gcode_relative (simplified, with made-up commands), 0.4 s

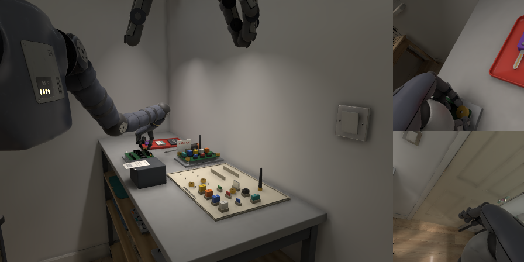R 400 -270 454, 0 0 -100, 100 0 0, 96, tips 15 -12 123, 21 106 124, 4 106 125, -13 107 122, -28 104 102. L 212 746 42, 0 0 -100, 97 -25 0, 9, tips 16 -29 124, 16 -62 125, 6 -44 73, -10 -40 64, -21 -40 58. Base. Camera 390 -574 414, 6 97 -21, 100 -6 0

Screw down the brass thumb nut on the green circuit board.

T2 G91 G1 X0.6 Y1.8 Z-0.8 A0.3 B-0.3 C-34.1 S0.0
T2 M100 (thumb) -0.6 -4.3 -0.6
T2 M100 (index) 0.2 3.7 -1.0
T2 M100 (middle) 0.1 -0.2 -2.6
T2 M100 (ring) 0.1 0.1 -3.1
T2 M100 (little) 0.7 -0.5 -2.6
